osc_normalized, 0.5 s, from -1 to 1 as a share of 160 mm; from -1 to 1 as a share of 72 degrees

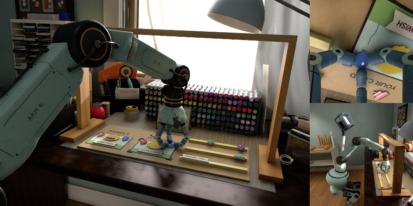R 545 -228 14, 0 0 -100, 10 99 0, 22, tips 0 -19 132, 17 10 132, -16 10 132. Base. Camera -275 -432 408, 91 30 -28, 32 -95 4

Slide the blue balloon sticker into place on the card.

[-0.076, -0.014, 0.036, 0.000, 0.001, -0.041, 0.90, 0.000, 0.000, 0.000, 0.000, 0.000, 0.000, 0.000, 0.000, 0.000, 0.000, 0.000, 0.000]
